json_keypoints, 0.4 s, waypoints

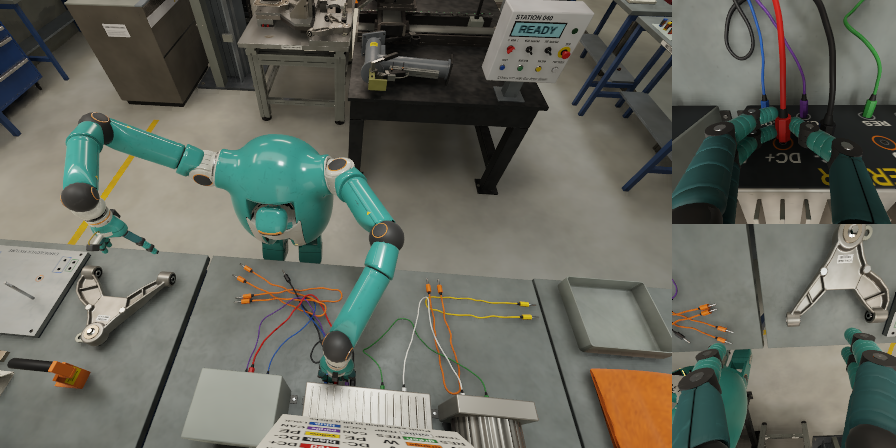R 344 -380 1146, -1 -1 -100, 0 -100 1, 126, tips 0 -75 146, 12 74 147, -12 74 147. L 606 266 943, 8 -1 -100, 6 100 0, 10, tips 0 13 145, 12 -14 146, -12 -14 146. Base. Camera 815 285 1972, -59 -5 -80, -8 100 0
{"right": {"points": [345.3, -379.4, 1265.7, 344.3, -307.3, 1145.1, 344.5, -453.4, 1146.3], "thumb": [0.0, -74.9, 145.6], "index": [11.5, 73.7, 146.7], "middle": [-11.5, 73.7, 146.7]}, "left": {"points": [596.1, 266.6, 1062.1, 606.6, 281.0, 942.5, 604.6, 250.9, 942.5], "thumb": [0.0, 13.1, 144.9], "index": [11.5, -14.3, 146.2], "middle": [-11.5, -14.0, 146.0]}, "base": [0.0, 0.0, 0.000]}

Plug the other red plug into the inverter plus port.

{"right": {"points": [346.9, -379.5, 1264.5, 345.7, -306.9, 1144.2, 345.8, -453.0, 1144.8], "index": [11.5, 73.6, 146.8], "middle": [-11.5, 73.6, 146.8]}, "left": {"points": [612.9, 266.1, 1064.0, 624.3, 275.4, 944.5, 623.1, 255.5, 944.5], "thumb": [0.0, -16.8, 127.0], "index": [11.5, 9.7, 134.2], "middle": [-11.5, 10.0, 135.0]}, "base": [0.7, -0.3, 0.000]}
